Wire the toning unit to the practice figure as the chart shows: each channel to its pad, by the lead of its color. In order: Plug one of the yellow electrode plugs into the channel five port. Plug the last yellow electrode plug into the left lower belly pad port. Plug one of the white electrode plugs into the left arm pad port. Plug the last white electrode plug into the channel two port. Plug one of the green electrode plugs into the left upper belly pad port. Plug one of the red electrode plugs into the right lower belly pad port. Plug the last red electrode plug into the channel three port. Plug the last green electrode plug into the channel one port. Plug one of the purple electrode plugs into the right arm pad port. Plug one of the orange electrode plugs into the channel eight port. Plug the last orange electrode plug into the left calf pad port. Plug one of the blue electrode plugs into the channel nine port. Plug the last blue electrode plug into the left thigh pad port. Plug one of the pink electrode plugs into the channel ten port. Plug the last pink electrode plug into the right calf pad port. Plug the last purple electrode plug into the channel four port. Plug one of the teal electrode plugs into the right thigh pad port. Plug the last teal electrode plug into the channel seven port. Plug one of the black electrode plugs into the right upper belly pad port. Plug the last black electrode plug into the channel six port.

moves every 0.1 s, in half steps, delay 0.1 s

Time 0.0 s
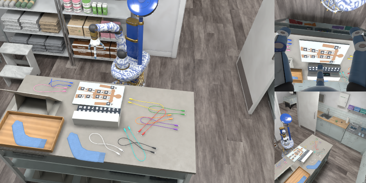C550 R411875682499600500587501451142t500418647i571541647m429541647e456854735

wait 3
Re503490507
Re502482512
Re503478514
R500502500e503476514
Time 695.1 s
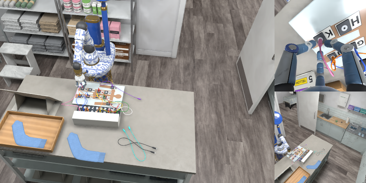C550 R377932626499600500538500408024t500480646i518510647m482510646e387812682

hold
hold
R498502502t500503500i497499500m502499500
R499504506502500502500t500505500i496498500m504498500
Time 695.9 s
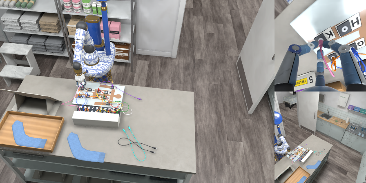C550 R377932626500600500538501408013t500486647i513507647m487508646e387812682

Rt500505500i495497500m504498500
Rt500505500i495497500m504498500
Rt500501500i499500500m504498500
Rt500499500i500500499m502499500
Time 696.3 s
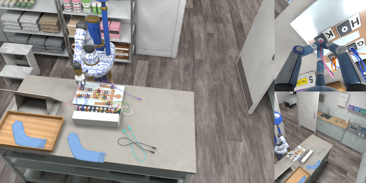C550 R377932626500600500538500408004t500491647i509506648m491505647e387812682

Rt500513493i483490489m515491490
Rt500523485i471483477m526485479
Rt500524484i470482475m528484476
hold
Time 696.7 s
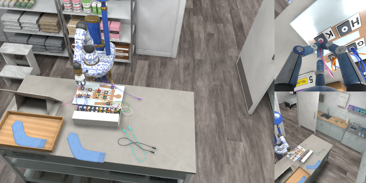C550 R377932626500600500538500408000t500493646i507505646m493504646e387812682

hold
Ri471483476m527485477
R500502500
R498504498
R498508498t500524484i470482474m528484475
R498510500t500527481i467480469m531482471
R498512500t500529478i464479464m534481466
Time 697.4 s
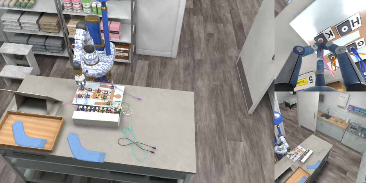C550 R377932626500600500538500408000t500493646i507505646m493504646e387812681

R498514500500500498500t500530476i463478461m535480463
R498516500
R498518502
R498520502500500498500
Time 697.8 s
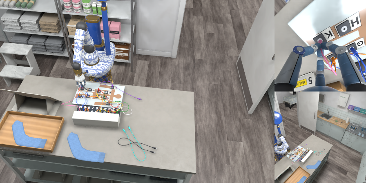C550 R377933626501600499538499408000t500494645i507505646m493504645e387812681

R500516502500500496500
hold
R500516500502500500500
hold
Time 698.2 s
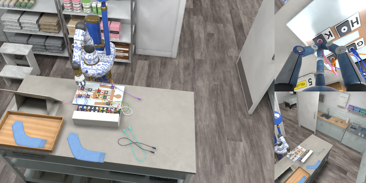C550 R377934626504600498538497408000t500494645i507504646m493504645e386812681

hold
R500514500t500526480i466480466m532481468
R500512500t500515490i478487483m520488484
R500510500t500495499i500500497m499500498
R500506502t500494502i503502501m496502502
R500498500t500488502i509506501m491506502
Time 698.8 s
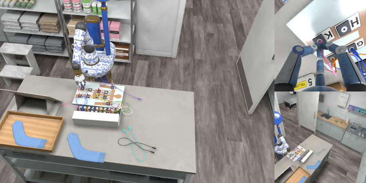C550 R377934626504600499538498408003t500491645i509505645m492504645e386812681

R500488500t500487502i511507502m488508502
R502474500t500492501i508505501m492505501
R502462500t500498500i503501500m497502500
R500448500t500501500
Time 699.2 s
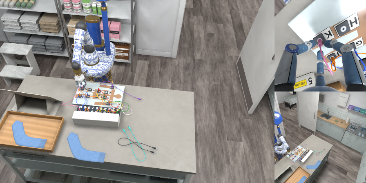C550 R378930626503600499538498408027t500478647i518511647m482511647e386811684

R504438498498498500500i499499500m501499500
R528434498492490499500
R556436497484480499500
R576454496480460504500
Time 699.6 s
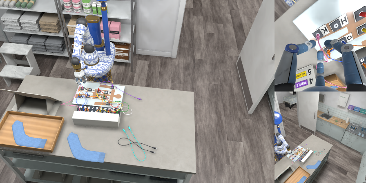C550 R382916625504600494543493410025t500479647i518510647m482510647e387808697

R584476495483440509500
R582490493483432515500
R576498496483428517500
R572502498483428517500
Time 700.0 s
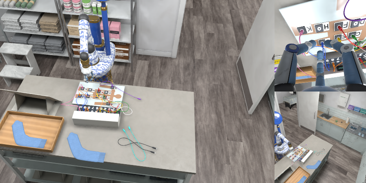C550 R400911624500598481579489440024t500480647i518510647m482510647e390807704

R570506498486428519500
R568508496486428519500
R566506496483428517500
R566506498481428518500
